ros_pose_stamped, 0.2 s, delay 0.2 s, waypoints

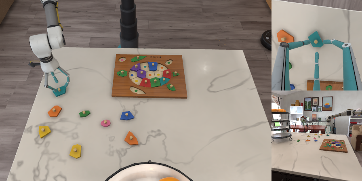R 16 -890 51, 0 1 -100, 3 100 1, 50, tips 0 -32 199, 27 16 200, -27 16 199. Base. Camera 697 -1412 1013, -25 55 -80, 91 41 0
pose: {position: {x: 0.0161, y: -0.8901, z: 0.0509}, orientation: {x: 0.013, y: 1.000, z: 0.006, w: 0.002}}
gripper: {position: 0.0501}
thumb: {thumb_x: 0.0000, thumb_y: -0.0315, thumb_z: 0.1993}
index: {index_x: 0.0271, index_y: 0.0157, index_z: 0.1995}
middle: {middle_x: -0.0272, middle_y: 0.0160, middle_z: 0.1993}
base: {forward: 0.0000, left: 0.0000, turn_left: 0.000}

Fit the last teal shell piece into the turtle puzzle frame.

pose: {position: {x: 0.0087, y: -0.8972, z: 0.0435}, orientation: {x: 0.013, y: 1.000, z: 0.001, w: 0.000}}
gripper: {position: 0.0499}
thumb: {thumb_x: 0.0000, thumb_y: -0.0310, thumb_z: 0.1993}
index: {index_x: 0.0273, index_y: 0.0155, index_z: 0.1998}
middle: {middle_x: -0.0276, middle_y: 0.0161, middle_z: 0.1993}
base: {forward: -0.0009, left: 0.0000, turn_left: 0.000}
